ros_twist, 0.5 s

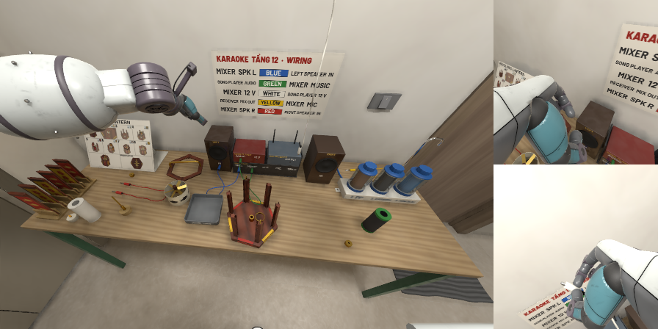R 674 -173 814, 52 63 -58, 77 -64 0, 0, tips 25 44 133, 29 68 135, 9 55 79. L 675 173 431, 36 -43 -83, -76 -65 0, 15, tips 24 -33 133, 26 -83 135, 9 -55 93. Base. Head 0 45. Camera 121 -1 743, 71 0 -71, 0 -100 0

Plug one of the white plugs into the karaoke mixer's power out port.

right_twist: {linear: {x: 0.000, y: 0.000, z: 0.000}, angular: {x: 0.00, y: 0.00, z: 0.00}}
right_gripper: {position: 0.000}
right_thumb: {thumb_x: 0.000, thumb_y: 0.000, thumb_z: 0.000}
right_index: {index_x: 0.000, index_y: 0.000, index_z: 0.000}
right_middle: {middle_x: 0.000, middle_y: 0.000, middle_z: 0.000}
left_twist: {linear: {x: 0.000, y: 0.000, z: 0.000}, angular: {x: 0.00, y: 0.00, z: 0.00}}
left_gripper: {position: 0.015}
left_thumb: {thumb_x: 0.000, thumb_y: 0.000, thumb_z: 0.000}
left_index: {index_x: 0.000, index_y: 0.000, index_z: 0.000}
left_middle: {middle_x: 0.000, middle_y: 0.000, middle_z: 0.000}
cmd_vel: {linear: {x: -0.058, y: -0.103}, angular: {z: -0.159}}
head: {pan: 0.00, tilt: 0.00}
